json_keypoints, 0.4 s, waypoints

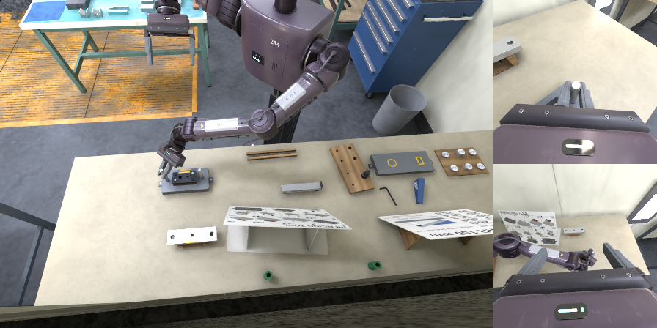R 451 -128 1414, 57 49 -65, 69 -72 6, 110. L 653 -129 957, 78 2 -63, 2 -100 0, 16. Base. Camera 792 434 1922, -37 -29 -88, -64 77 2
{"right": {"points": [382.3, -187.1, 1492.7, 406.3, -81.2, 1410.0, 496.1, -174.8, 1418.3]}, "left": {"points": [560.0, -131.6, 1032.5, 653.5, -147.1, 956.8, 652.6, -111.6, 956.8]}, "base": [0.0, 0.0, 0.000]}

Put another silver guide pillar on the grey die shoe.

{"right": {"points": [382.2, -187.0, 1492.7, 406.2, -81.2, 1410.0, 496.0, -174.7, 1418.4]}, "left": {"points": [559.9, -131.9, 1022.5, 653.3, -140.0, 947.0, 652.8, -119.6, 946.9]}}
